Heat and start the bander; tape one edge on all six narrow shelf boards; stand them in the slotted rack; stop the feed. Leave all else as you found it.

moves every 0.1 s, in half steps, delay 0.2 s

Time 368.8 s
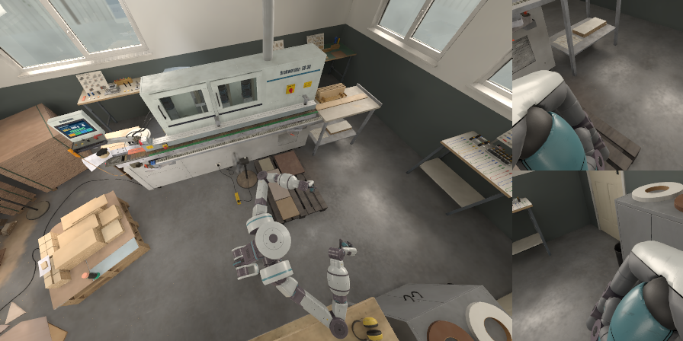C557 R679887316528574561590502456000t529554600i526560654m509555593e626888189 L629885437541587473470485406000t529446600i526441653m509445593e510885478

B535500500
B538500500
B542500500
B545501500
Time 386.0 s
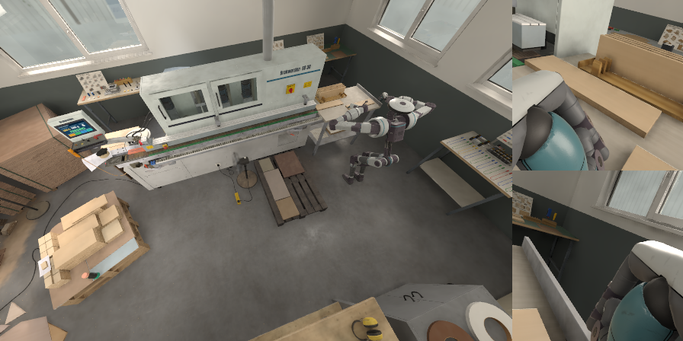C557 R951914829495586551533454582000t529554600i526560654m509555593e999878721 L834913786518571569594509466000t529446600i526441653m509445593e751916698

R484532512500498498500 L501522522502502500500e499502496
R481552514i499502501 L500538529e501508494
R486560509 L499546525e500514490
R497558503i500501500 L501550514
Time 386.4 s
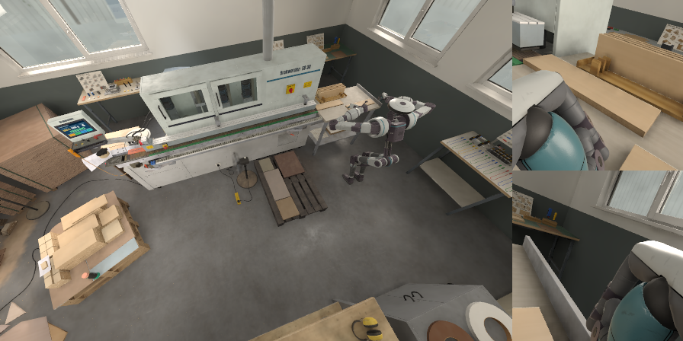C557 R949918831495586550532454583000t529554600i526559653m509555593e999880724 L834916788518570569593509466000t529446600i526441653m509445593e751917698

R500554500 L501548504
R502540500 L500546498
R500520500 L500542500e499514486
R495506497499500504500 L500532502
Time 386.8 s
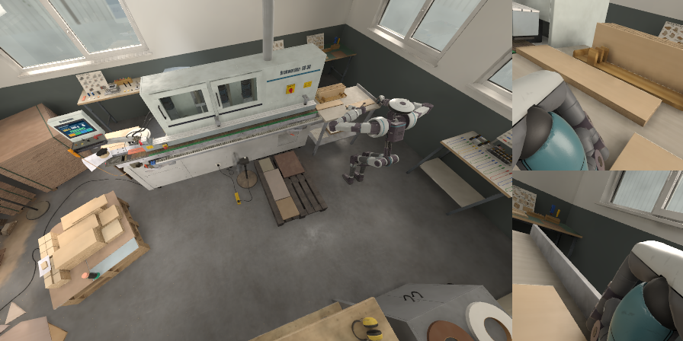C557 R948930831495586550532454583000t529554600i526559653m509555593e999883725 L834926791518570569593509466000t529446600i526441653m509445593e751922695

R487502495496500511500i499502501 L502516502
R482500492492500520500 L500504498
R480500492488500531500i500501500 L493502497i499498501
R479500490485500536500i500499500 L485502495
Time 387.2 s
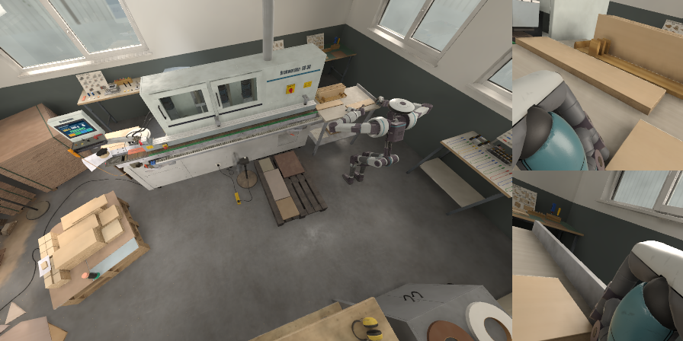C557 R946931831491587549534457583000t529554600i526560654m509555593e999883724 L834931791518570569593509466000t529446600i526441653m509445593e751923694

R479502490486500538500 L480502492
R479506490486498540500i500497499m500499500 L478504493i500501500
R482508494484498540500 L480504494
R489512496484500540500m500499499 L485504495
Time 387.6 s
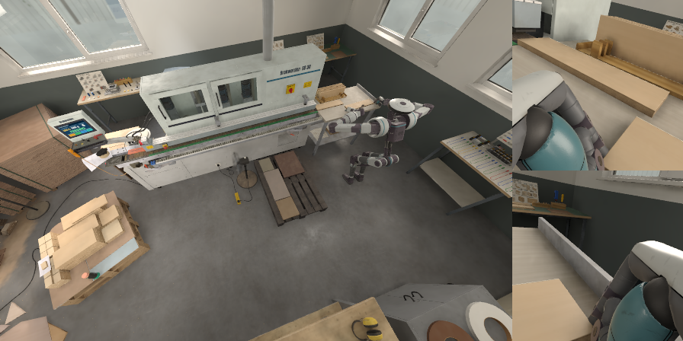C557 R941931828470586541543474586000t529554600i525564655m509555594e999881721 L831931790518570569594509466000t529446600i526439654m509445593e749923690

R496512499484500540500 L491506498e490492492
R502510502487500536500i501494498m500501500 L496506499
R511510504489500527500m500502501 Li500502499
R509510504i501493498 L507506505i500503499
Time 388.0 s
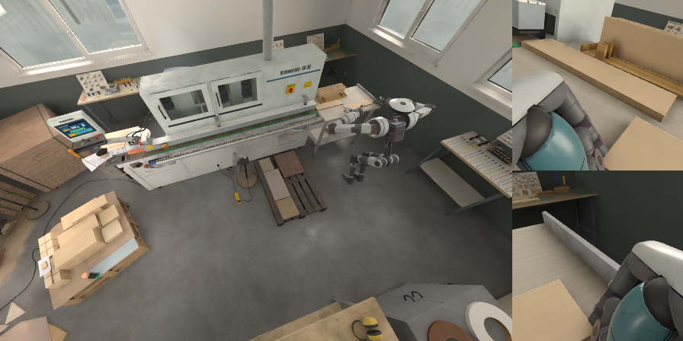C557 R938931827448579533547494588000t529554600i525565655m508553591e999880717 L828931789518569570594509466000t529445600i525439654m509445593e746921687

R502514500494500510500 L516506507
R494514493i501493498m501502503 L524506505i500501500
R489514486i502490497m501502503 L531506503i501505499
R484514483 L535508503i501507498
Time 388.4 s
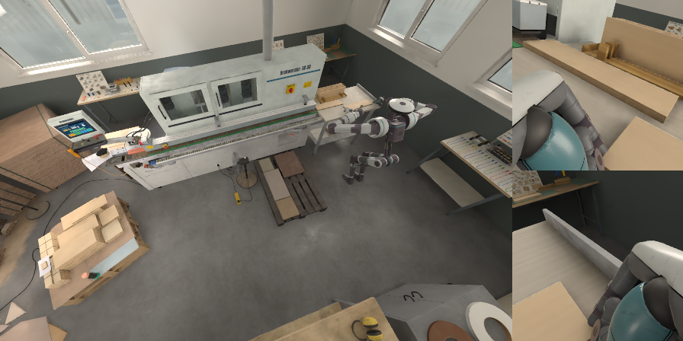C557 R937931826443576531547500588000t529554600i525565655m508553591e999880716 L828931788518570570594510466000t529445600i525435655m509445593e747922688

R482514481m500502502 L535508503i502516496
R477514480i503483494e500496502 L536510504i503522494
R473512481i503479493 L536510504i504526493
R472510484499496504500i504475492 L536508504i505528493
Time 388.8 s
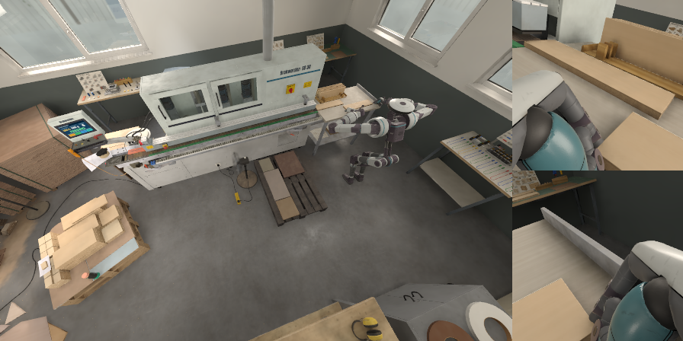C557 R937931824442575532549501587000t529554600i524572657m509555594e999879715 L831931788516570570594510468000t530445600i523421658m509445593e750924691

Ri505471491m500499499 Li505531492
Ri505468490 Li506535490
Ri506466489 Li506538489
Ri506465488 Li507542487
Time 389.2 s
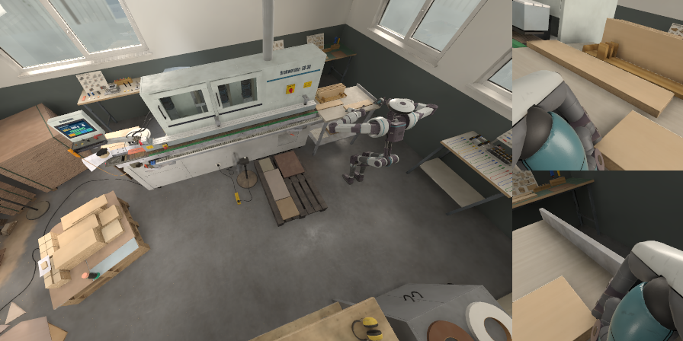C557 R937931822442575533550501587000t529554600i523576657m508555594e999878715 L833931787515570570594510469000t529445600i522418658m509445593e751924693

Ri506464487 L528504508
R465510489i507462487 L530500508i500541485
R465500491i507460485 L528496508e503492514
R466484493i508458484 L525482511i508541484
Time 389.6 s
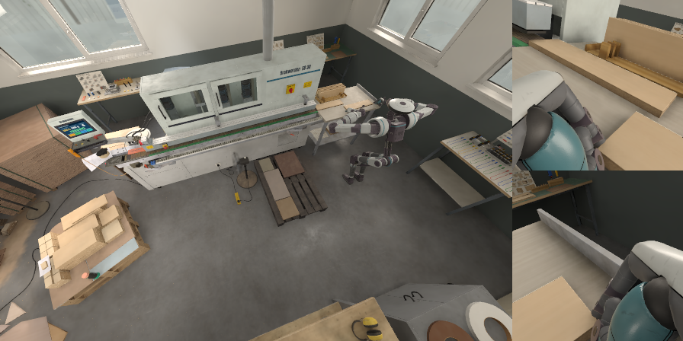C557 R938931823443575533551501586000t529554600i523576657m508555593e999878715 L832931787515570570595510470000t530445600i523424657m509445593e751924693

R462462502i508458483 L521460522i509543483
R457442511i508458482 L519442531e506472529
R450426525i508458482 L516426544i509543482e509462539
R445418537i508458481 L512416555e509458543
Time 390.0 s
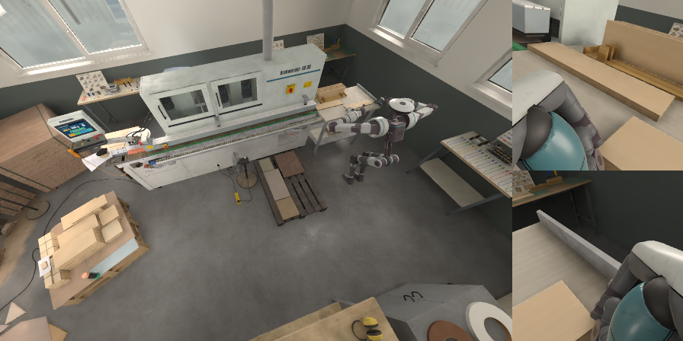C557 R938926825443575533551501586000t529554600i524572657m508555593e999878716 L832926789515570569595510469000t529445600i523425657m509445593e751920695

R440412546i508458481 L506410564e512454545
R433410549 L501408569i509544481e509452541
R409426542i508458481 L477424562e493458514
R380452532 L448450552i509544481e473468481
